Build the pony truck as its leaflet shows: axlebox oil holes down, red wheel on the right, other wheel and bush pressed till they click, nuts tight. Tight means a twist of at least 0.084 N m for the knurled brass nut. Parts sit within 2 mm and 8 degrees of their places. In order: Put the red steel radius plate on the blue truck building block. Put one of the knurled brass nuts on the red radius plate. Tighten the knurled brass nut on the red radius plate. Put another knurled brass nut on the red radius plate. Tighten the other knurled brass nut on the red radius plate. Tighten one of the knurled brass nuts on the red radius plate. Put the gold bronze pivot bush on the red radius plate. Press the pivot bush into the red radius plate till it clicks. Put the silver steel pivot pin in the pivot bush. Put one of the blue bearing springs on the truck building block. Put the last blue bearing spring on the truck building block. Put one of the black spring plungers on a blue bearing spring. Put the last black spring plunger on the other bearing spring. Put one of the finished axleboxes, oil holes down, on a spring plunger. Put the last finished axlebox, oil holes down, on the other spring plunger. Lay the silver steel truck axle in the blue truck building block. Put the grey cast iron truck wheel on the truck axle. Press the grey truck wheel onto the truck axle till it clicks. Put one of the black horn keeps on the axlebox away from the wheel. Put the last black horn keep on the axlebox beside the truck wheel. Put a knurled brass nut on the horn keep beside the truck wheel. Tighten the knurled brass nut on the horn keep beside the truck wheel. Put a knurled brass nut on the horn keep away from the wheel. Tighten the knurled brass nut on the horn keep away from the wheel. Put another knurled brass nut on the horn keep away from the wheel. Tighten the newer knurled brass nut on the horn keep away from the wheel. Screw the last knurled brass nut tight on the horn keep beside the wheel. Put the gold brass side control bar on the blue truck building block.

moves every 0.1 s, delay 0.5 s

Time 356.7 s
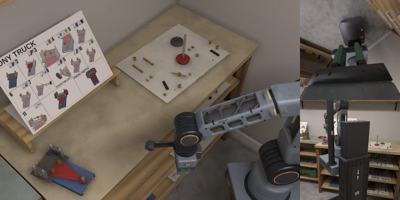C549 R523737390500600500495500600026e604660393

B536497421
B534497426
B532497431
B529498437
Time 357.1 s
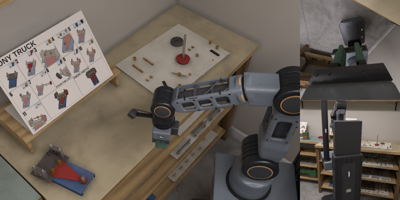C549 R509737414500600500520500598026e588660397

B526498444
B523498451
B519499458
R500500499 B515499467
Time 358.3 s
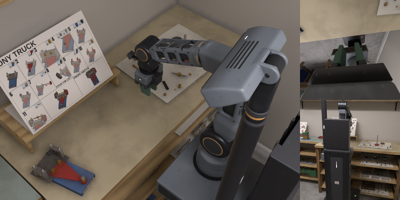C549 R500737468500600500563500578026e562660416

R502500504 B500500500
R504500509500499499514
R508502520501496495500
R512506531503493491500
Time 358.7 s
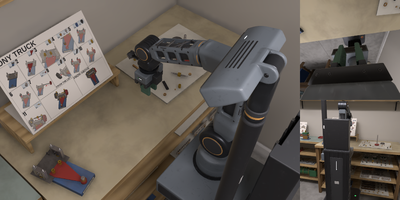C549 R500737468500600500563500578026e562660416

R516511543504489486500
R519515550504485481500
R520518554503483478500
R520520556503482476500
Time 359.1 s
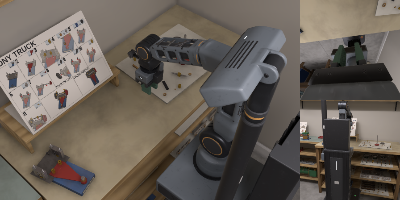C549 R501737470500600500563500578026e562660417

R521521556502482476500
R521521556500483475500
R520521555499484475500
R519522555498484474500
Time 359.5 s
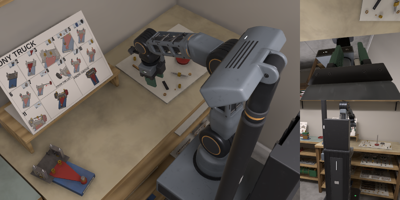C549 R507740483515599505552488585040e553661426

R519522554497485474500
R518523555496486474500
R517523554495488473500
R516524553494489473500
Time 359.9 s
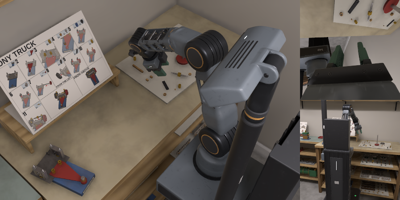C549 R517749509548586515518473595040e540667443

R515524551493491475500
R514524548494492478500
R511523540496494484500
R507521532498497490500
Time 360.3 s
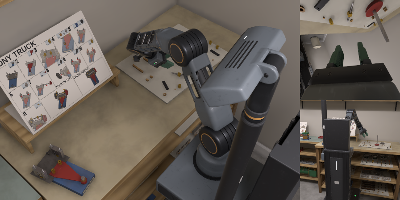C549 R525759532572565523489478597040e529681461

R504515521499498495500
R501510512
R500504505
hold
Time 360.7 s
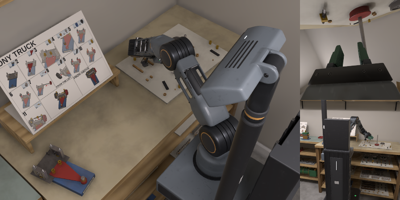C549 R531769553588539528471495596040e524703478

hold
hold
hold
hold
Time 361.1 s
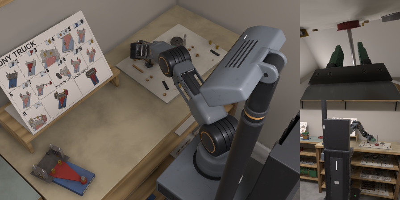C549 R534776563590532530468501595040e523716484

R503500501
R506501502
R511503503
R514504504
R515504505
R514504505
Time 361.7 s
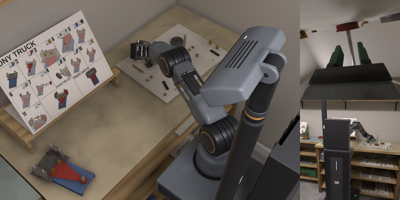C549 R534776563590532530468500595040e523717484

R512503504
R510502503
R508502502
R505502502
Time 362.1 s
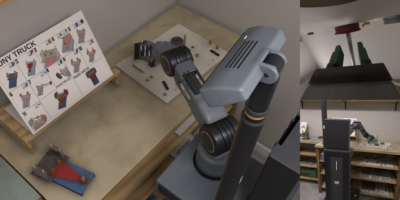C549 R538777565590531530468500595040e525717485

hold
hold
R500500499500500500460
hold
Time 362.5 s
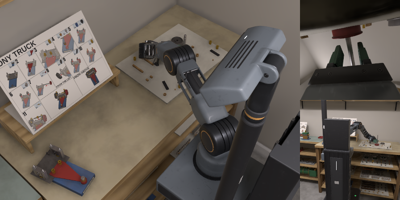C549 R543778566590532530468500595040e528717486

hold
hold
hold
hold
hold
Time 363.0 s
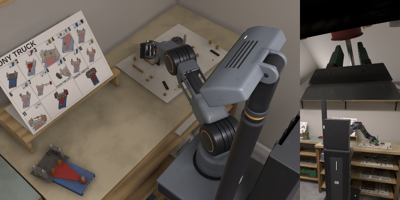C549 R544779566590532530468500595040e528717486

hold
hold
hold
R499497500
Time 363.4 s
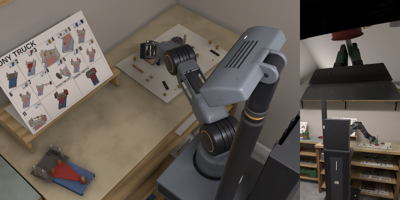C549 R544779566590532531468500595012e528717486

R498493497
R492487489501502502500
R485482478502504504500
R474480465504509508500
R467480454506515512500
R462480447508520515500
R460482445508523515500
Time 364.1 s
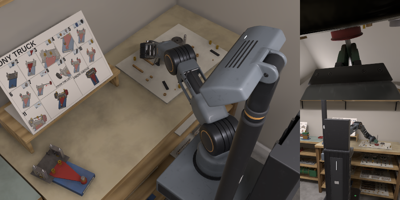C549 R544778566590532530468501595012e528716486

R458484445508525514500
R457485445508526513500
R457485445508527513500
R456485445507528512500
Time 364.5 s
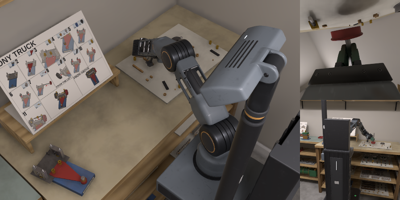C549 R534771553589541521480492598012e525705479

R455487446506529510500
R455488448506529509500
R455488449506529509500
R454489449506529509500
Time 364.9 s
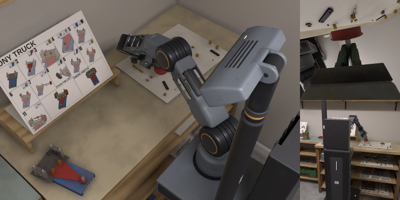C549 R517764530582558498517479596012e520696470

R453490450505529508500
R453491452503529508500
R453493453502530508500
R453494454502530508500
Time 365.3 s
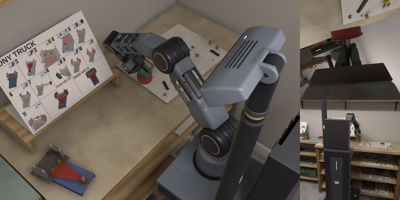C549 R498759508566571475556476579012e518690463

R452495455501530508500
R452496456499530508500
R452498458497530508500
R451500459496529508500
